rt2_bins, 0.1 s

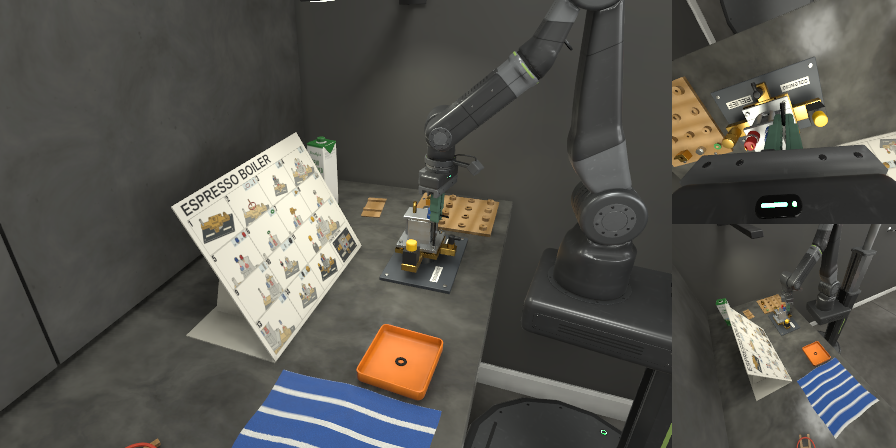R 406 29 154, 1 0 -100, 9 100 0, 4. Base. Camera 86 998 664, 47 -75 -46, -86 -51 -4

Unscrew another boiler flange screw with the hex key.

0 128 128 130 128 128 129 255 128 128 128
